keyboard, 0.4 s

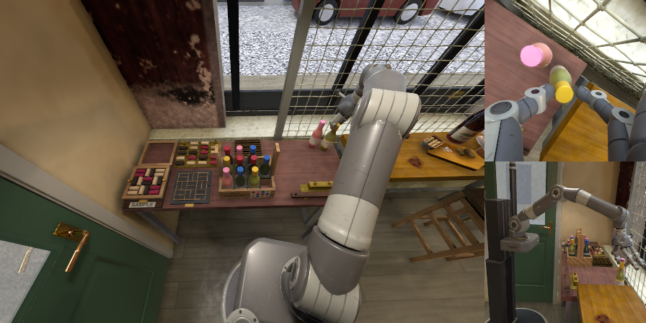R 489 610 696, 0 98 20, 85 -10 51, 31, tips 0 -28 176, 30 119 162, 0 26 178, -30 125 157. Base. Camera 1664, 0 80 60, 100 0 0

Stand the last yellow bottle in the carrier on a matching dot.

> f5 x15 thumb 0 8 -2 index 0 -1 1 middle 0 -11 -4 ring 0 -1 1
